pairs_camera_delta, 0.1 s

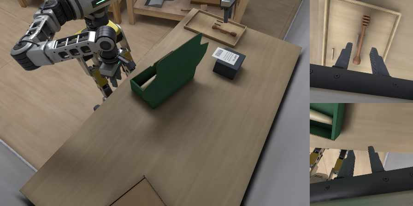R -152 -89 814, 0 54 84, -28 81 -52, 30. L 404 -472 1133, 17 63 76, -56 70 -45, 39. Base. Camera 1696, 0 -54 -84

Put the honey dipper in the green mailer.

R: position x=+0 y=+0 z=+0 | L: position x=+0 y=+3 z=+3 rotation rx=+0.1 ry=+0.0 rz=-0.1
